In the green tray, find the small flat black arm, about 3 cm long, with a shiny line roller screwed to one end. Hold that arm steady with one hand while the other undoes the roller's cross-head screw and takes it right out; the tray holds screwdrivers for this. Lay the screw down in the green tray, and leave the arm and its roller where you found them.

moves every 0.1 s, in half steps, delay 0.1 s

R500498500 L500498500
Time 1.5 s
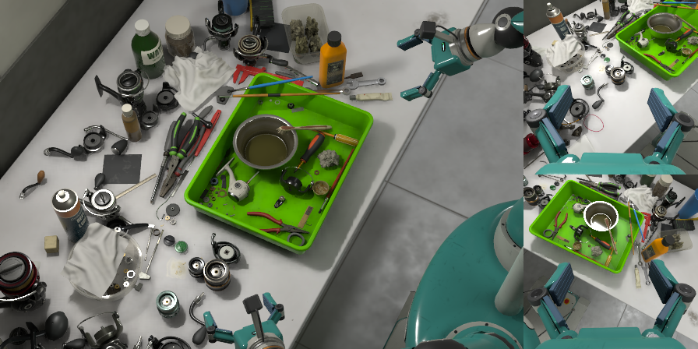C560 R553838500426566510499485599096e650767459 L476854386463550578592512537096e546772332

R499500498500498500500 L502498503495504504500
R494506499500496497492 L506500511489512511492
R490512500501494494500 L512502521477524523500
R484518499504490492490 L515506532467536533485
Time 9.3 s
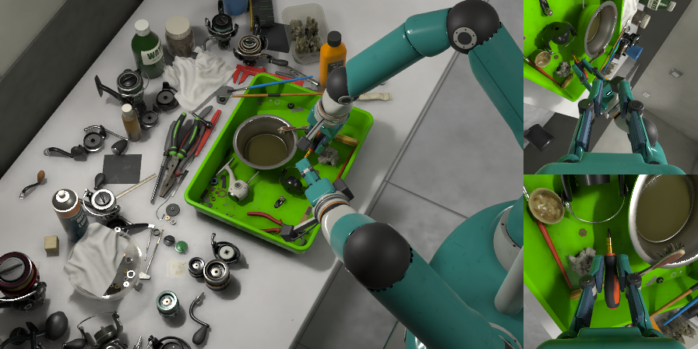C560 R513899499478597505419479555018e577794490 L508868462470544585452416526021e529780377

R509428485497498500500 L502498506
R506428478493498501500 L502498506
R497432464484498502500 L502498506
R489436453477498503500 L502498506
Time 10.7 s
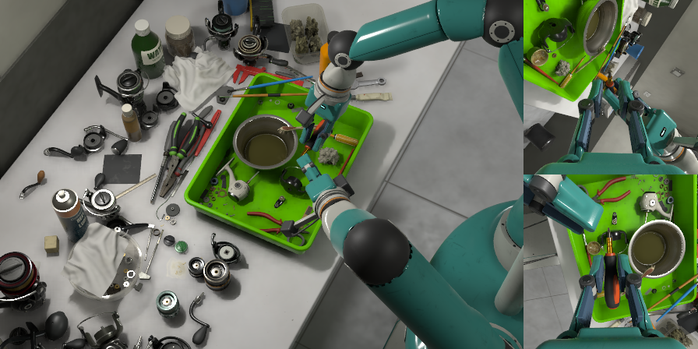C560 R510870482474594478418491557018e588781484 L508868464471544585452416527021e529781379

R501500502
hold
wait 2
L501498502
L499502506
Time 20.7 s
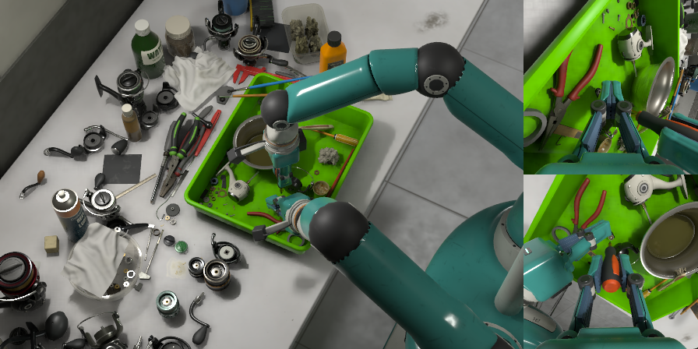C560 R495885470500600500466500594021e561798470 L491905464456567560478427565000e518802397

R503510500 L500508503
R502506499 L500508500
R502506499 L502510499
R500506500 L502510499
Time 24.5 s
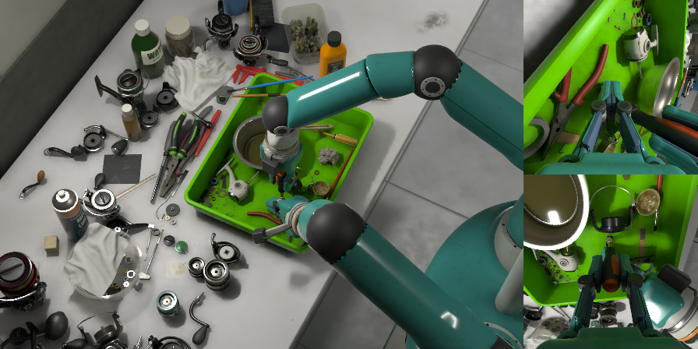C560 R495890469499600499590500456021e560800471 L491908465455566560478427564000e516805398

R501510502499392498500
R501510502500392500500
R501510502500392500500
R501510502500392500500
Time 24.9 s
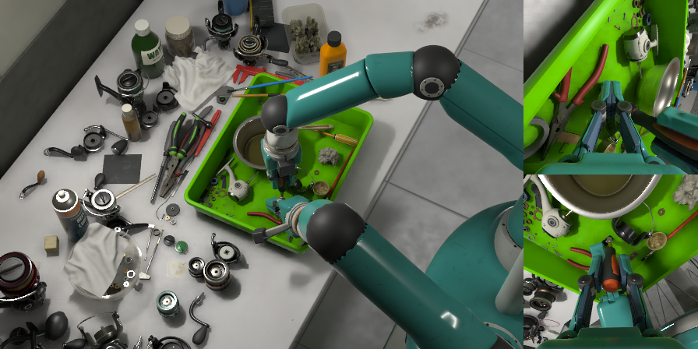C560 R495890470501600499594500535021e559800471 L491908465455566560478427564000e516805398

R501510502500390500500
R500510503500390500500
R500510503499400498500
R500510500499438498500
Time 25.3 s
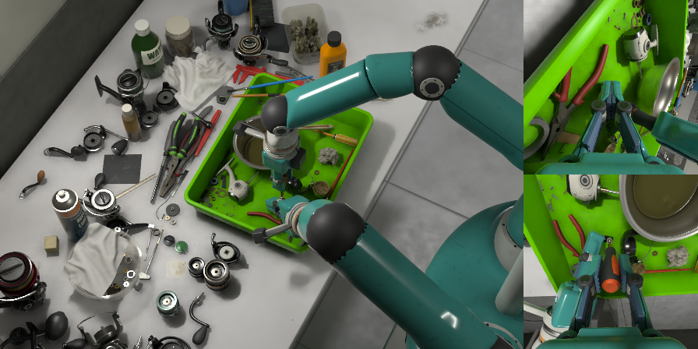C560 R495890470501600500539500592021e559800471 L491908465455566560478427564000e516805398

R500510500500478500500
hold
hold
R500500500
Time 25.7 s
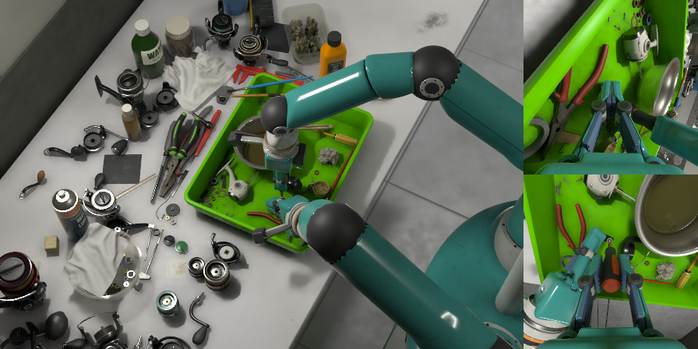C560 R495890470501600500522499598021e559800471 L491908465455566560478427564000e516805398

R502492499498506501500
R502490499500544503500
R500492500501586502500
R499496498500602500500
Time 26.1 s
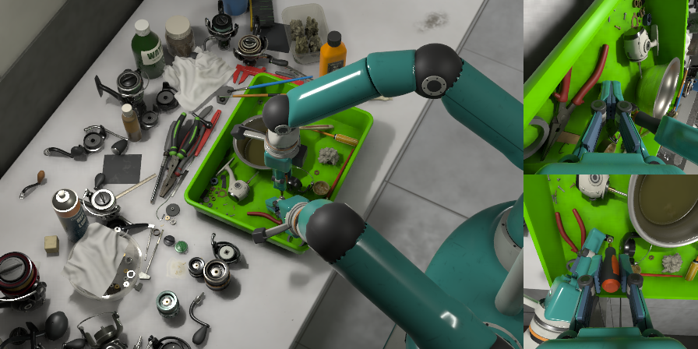C560 R495888470500600500544500590021e560799471 L490908465456566560478427564000e516805398

R499498498500606500500
R500498497500606500500
R500498497500606500500
R499498498500608500500
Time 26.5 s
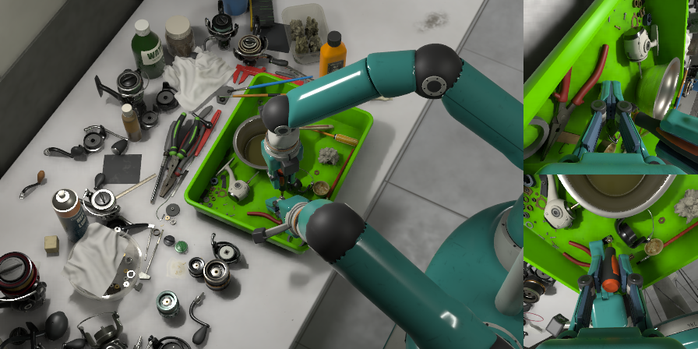C560 R495888470500600500595500530021e560799471 L490908465456566560478427564000e516805398

R497500500500608500500
R497500500500606500500
R500498500500606500500
R500498500500606500500
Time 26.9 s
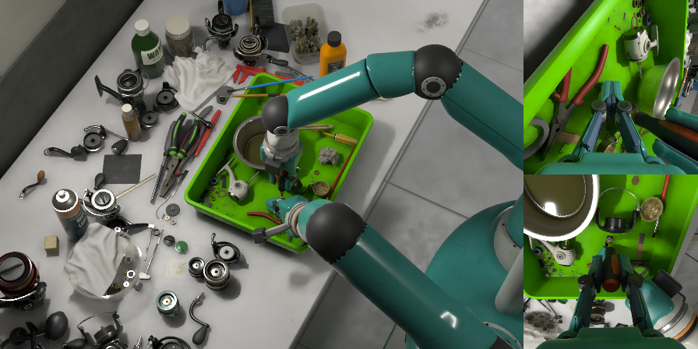C560 R495889469500600500587500451021e560799471 L490908465456566560478427564000e516805398

R497498500500606500500
R497498500500608500500
R498500501500608500500
R498500501500606500500
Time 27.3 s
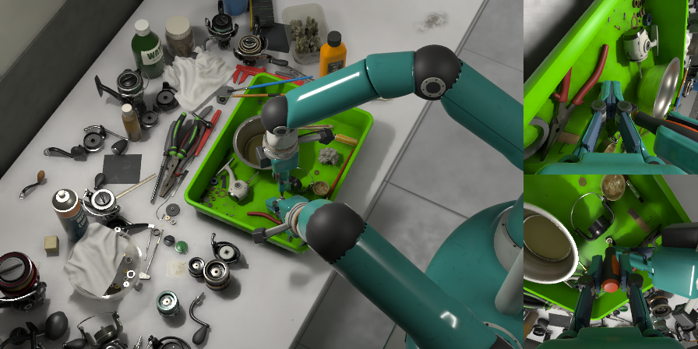C560 R495888469500600500524500403021e560799470 L490908465456566560478427564000e516805398

R498498501500606500500
R498498501500608500500
R500498503500608500500
R500498503500606500500
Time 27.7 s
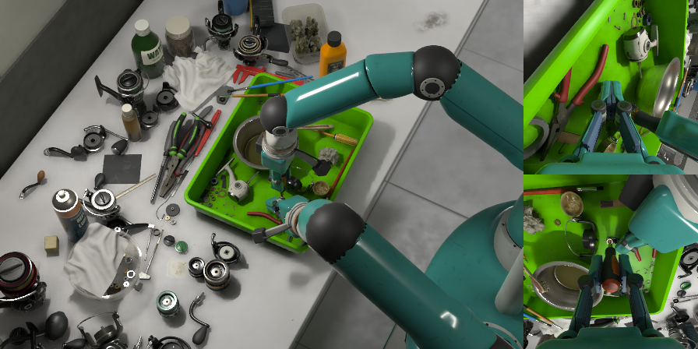C560 R494889470500600500454500411021e559800470 L490908465456566560478427564000e516805398

R500498503500606500500
R500500503500606500500
R501500502500606500500
R501498502500608500500
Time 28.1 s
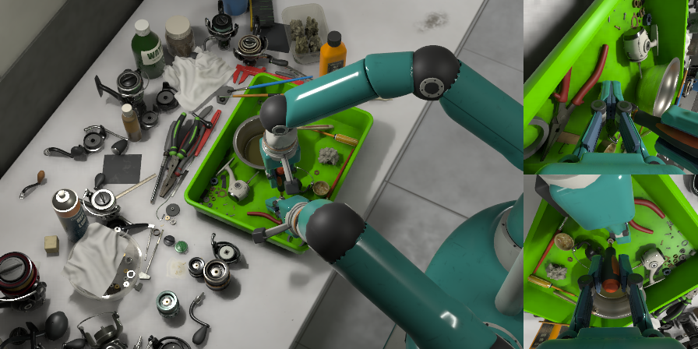C560 R494889470500600500402500482021e559800471 L490908465456566560478427564000e516805398

R501498502500608500500
R501498502500606500500
R501498502500606500500
R500498500500608500500
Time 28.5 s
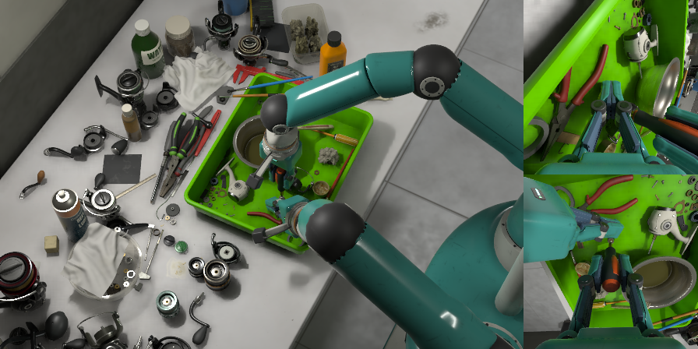C560 R495889470500600500420500560021e560800471 L490908465455566560478427564000e516805398

R502500499500600500500
R502504499500562500500
R500508500502514499500
R500506500502458499500
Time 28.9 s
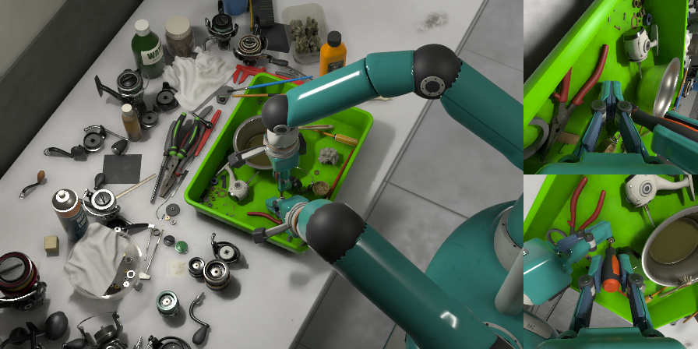C560 R495889470500600499466500594021e560800471 L490908465455566560478427564000e516805398

R498506501500412500500
R498504501500394500500
R497504500500392500500
R497504500500392500500
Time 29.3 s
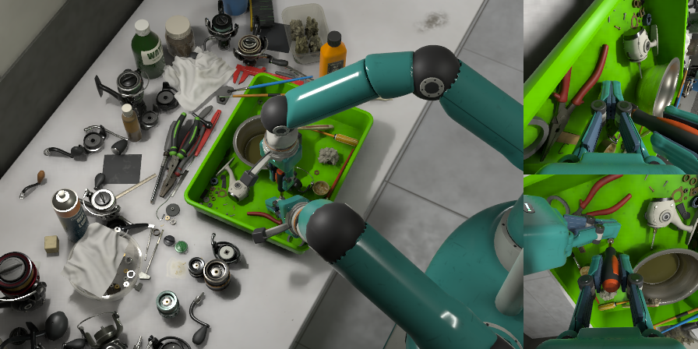C560 R495889470500600500417500556021e559800471 L490908465455566560478427564000e516805398

R497504500500390500500
R499506498498390501500
R498506497497390500500
R498504497499390498500
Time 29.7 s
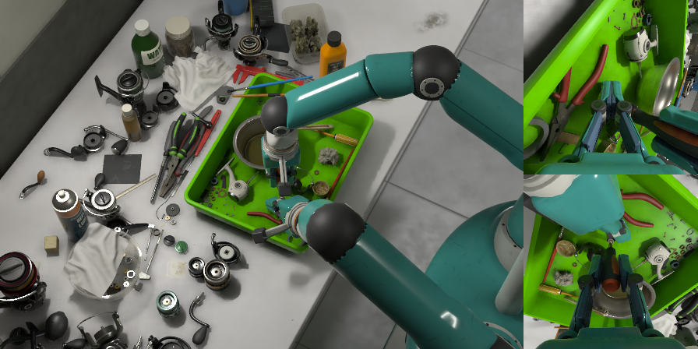C560 R494889470500600500401500487021e559800471 L490908465455566560478427564000e516805398

R498504497500390500500
R500504497498392501500
R500504497497392500500
R500504497499390498500
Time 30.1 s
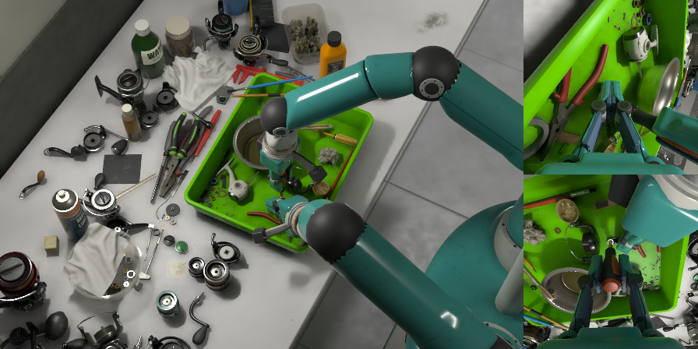C560 R494889470500600501441500419021e559800471 L490908465455566560478427564000e516805398

R500504497499390498500
R502504496499390498500
R503504498497392500500
R503504498497392500500
